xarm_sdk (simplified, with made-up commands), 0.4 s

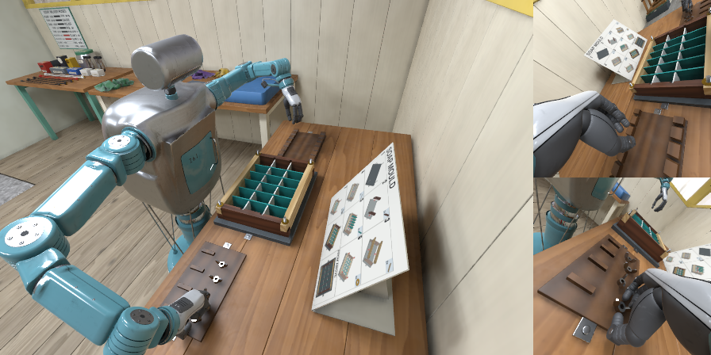R 426 -475 8, 0 0 -100, 16 99 0, 16, tips 17 25 107, 17 69 108, 6 43 74. L 425 335 170, 0 0 -100, -82 57 0, 18, tips 15 -30 124, 21 -63 126, 4 -63 125. Base. Camera 726 -631 660, -33 71 -63, 93 37 -7
right.set_servo_cartesian([426.2, -475.3, 7.6, 179.9, -0.2, 171.0])
right.set_gripper_position(138)
right.move_thumb(16.7, 25.3, 106.6)
right.move_index(17.3, 68.7, 107.9)
right.move_middle(6.5, 43.2, 74.3)
left.set_servo_cartesian([424.9, 335.1, 170.0, 179.9, 0.0, -125.0])
left.set_gripper_position(159)
left.move_thumb(15.2, -30.2, 124.4)
left.move_index(20.8, -63.2, 125.6)
left.move_middle(4.1, -63.3, 124.9)
base.move(0.0, 0.0, 0.0)

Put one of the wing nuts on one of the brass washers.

right.set_servo_cartesian([426.5, -475.2, 5.1, 179.9, -0.1, 171.0])
right.set_gripper_position(137)
right.move_thumb(16.7, 25.0, 106.8)
right.move_index(17.2, 68.7, 107.2)
right.move_middle(6.5, 43.2, 74.4)
left.set_servo_cartesian([424.8, 335.1, 170.0, 179.9, 0.0, -125.0])
left.set_gripper_position(162)
left.move_thumb(15.4, -30.4, 124.3)
left.move_index(20.9, -63.7, 125.5)
base.move(0.0, -0.1, 0.0)
